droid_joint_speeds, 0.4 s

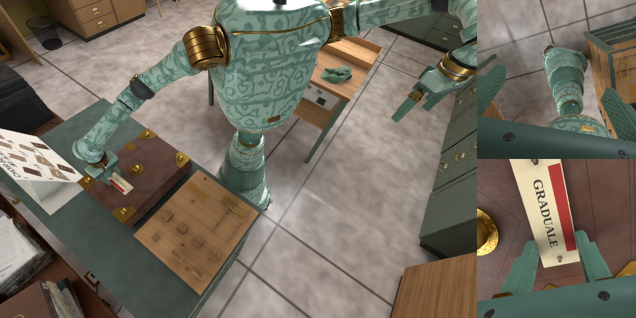R joints -39 34 52 70 83 -89 -61, 24 -665 96, 6 5 -100, 49 -87 -1, 43. L joints 132 34 -113 89 161 -114 86, 444 194 598, 0 0 -100, 0 -100 0, 110. Torso joints 579. Base. Camera 638 -447 1008, -46 29 -84, 41 91 8

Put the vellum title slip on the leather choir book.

[0.01, 0.00, -0.01, -0.02, 0.00, 0.01, -0.01, 0.47, 0.00, 0.00, 0.00, 0.00, 0.00, 0.00, 0.00, 0.00, 0.000, 0.000, 0.000, 0.000]
